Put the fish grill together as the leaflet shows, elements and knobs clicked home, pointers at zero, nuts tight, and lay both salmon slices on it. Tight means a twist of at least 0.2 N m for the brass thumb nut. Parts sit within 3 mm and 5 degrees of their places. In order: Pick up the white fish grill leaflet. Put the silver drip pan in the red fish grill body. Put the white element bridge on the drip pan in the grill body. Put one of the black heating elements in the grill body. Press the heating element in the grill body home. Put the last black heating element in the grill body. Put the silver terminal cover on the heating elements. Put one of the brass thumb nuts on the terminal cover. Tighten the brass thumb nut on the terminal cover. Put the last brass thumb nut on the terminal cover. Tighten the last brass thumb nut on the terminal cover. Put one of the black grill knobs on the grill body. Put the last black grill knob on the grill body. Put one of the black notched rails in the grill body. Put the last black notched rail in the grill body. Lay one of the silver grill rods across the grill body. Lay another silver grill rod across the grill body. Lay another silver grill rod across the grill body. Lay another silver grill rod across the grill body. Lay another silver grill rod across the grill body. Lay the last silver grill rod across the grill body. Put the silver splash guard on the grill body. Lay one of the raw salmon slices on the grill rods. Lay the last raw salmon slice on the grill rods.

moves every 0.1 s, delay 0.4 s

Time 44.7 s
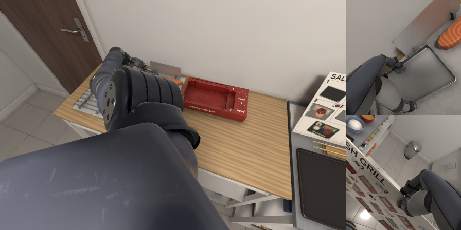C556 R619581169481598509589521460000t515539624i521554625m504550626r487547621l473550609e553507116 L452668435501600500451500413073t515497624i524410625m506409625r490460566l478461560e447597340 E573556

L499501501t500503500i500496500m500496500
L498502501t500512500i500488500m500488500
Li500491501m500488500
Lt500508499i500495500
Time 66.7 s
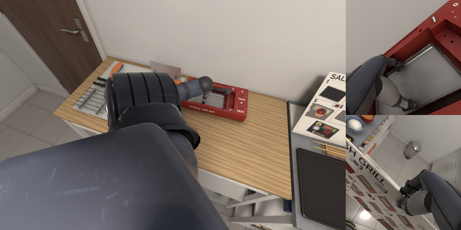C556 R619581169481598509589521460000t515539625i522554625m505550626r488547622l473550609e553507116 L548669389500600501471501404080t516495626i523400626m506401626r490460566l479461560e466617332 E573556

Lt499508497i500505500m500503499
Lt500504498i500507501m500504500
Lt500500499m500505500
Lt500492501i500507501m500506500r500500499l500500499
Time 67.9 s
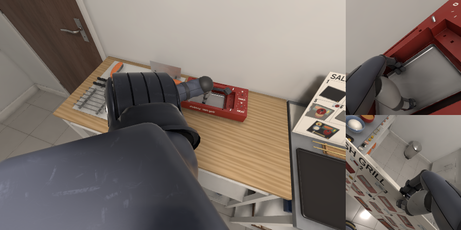C556 R619581169481598508589521460000t515539625i522554625m505550626r488547622l473550609e553507116 L548669389500600500471500404070t515495625i523410625m506410625r490460566l479461559e466617332 E573556

L501500504
L501499504
hold
Ri499493497m500494496r500498499
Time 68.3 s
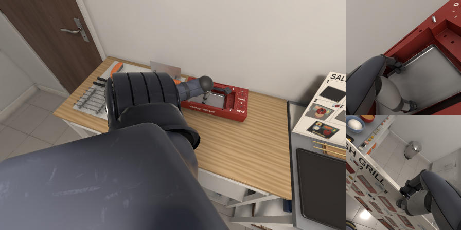C556 R619581169481598509589521460000t515539625i522554625m505550626r488547622l473550609e553507116 L548669390500600500471500404074t515498625i523409625m506409625r490460566l478461560e466617332 E573556

Lm500499501
hold
hold
L500497500
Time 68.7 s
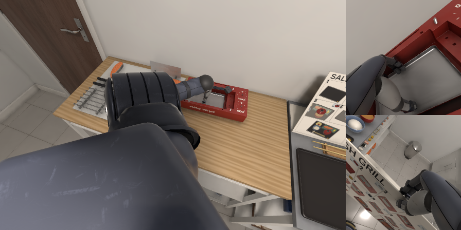C556 R619581169481598509589521460000t515539625i522554625m505550626r488547622l473550609e553507116 L548669391500600500471500404074t515498625i523409625m506409625r490460566l478461560e467617333 E573556

L500492500t500497500i500506501m500503500
L499486501t500489500i500513501m500512500
L499480500i500513500
L498470500t500490500i500510500m500512500
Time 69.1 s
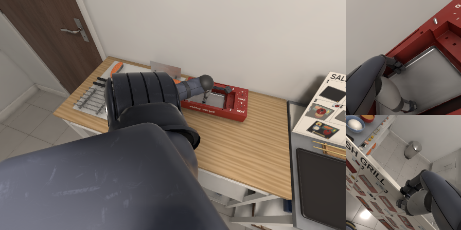C556 R619581169481598509589521460000t515539625i521554625m504550626r487547621l473550609e553507116 L548668391500600500471500404074t515498625i523409625m506409626r490460566l478461560e467617333 E573556

L493464500t500490500i500512500m500513500
L476472502501501500500t500491500i500512500m500513500
L459485503502501500500t500490500i500507500
L450494504502501499500t500489499i500506499m500507499e456487483
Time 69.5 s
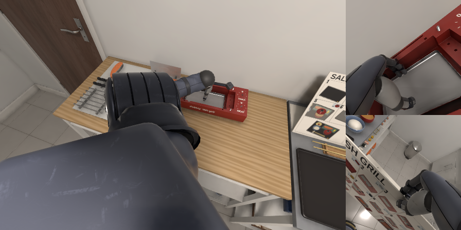C556 R619581169481598509589521460000t515539625i521554625m504550626r487547621l473550609e553507116 L548661390501600500471500404053t515488625i523422626m506420626r490460566l478461560e466615334 E573556

L447500503502501499500t500496499i500504499e457487478
L447502503502501499500t501486496i499510497m500510496r500500498l501500498e460488474
L448502504502501499500t500499500i500499500m500501500r499500500l501500500e463487472
L448502504503501500500t500491498i500503499m500504499r500500499l500500499e466485472
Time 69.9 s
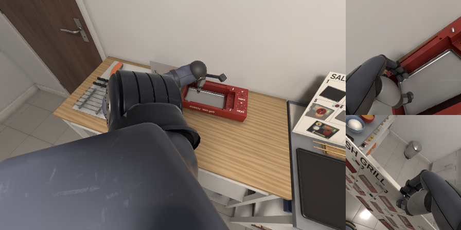C556 R619581169481598509589521460000t515539625i521554625m504550626r487547621l473550609e553507116 L535651392501600502470503405028t515477625i523434626m506434626r490460566l478461560e456611334 E573556

L447503504503501500500t499504502i501496502m500496502r500500501l500500501
L447503504502501499500t500497500i500501500m500501500e475489468
L448503504502501499500t500504502i500498501m500496501e485500463
L450505504503501500500t500502501e494510462
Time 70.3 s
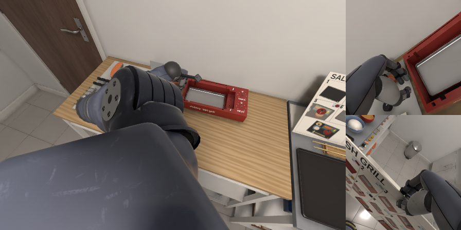C556 R619581169481598509589521460000t515539625i521554625m504550626r487547621l473550609e553507116 L512651393503600506468506405014t516468623i523439624m506440624r490460565l479461559e438605323 E573556

L455509503502501500500e496507469
L471515501i500499500e498503483
L486518501501500500500
L495513501
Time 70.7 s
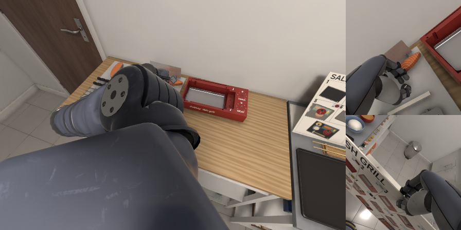C556 R619581169481598509589521460000t515539625i521554625m504550626r487547621l473550609e554507116 L489653395504599509467510406015t515468624i523438625m506438625r490460566l479461559e428601309 E573556

hold
hold
hold
L501508500
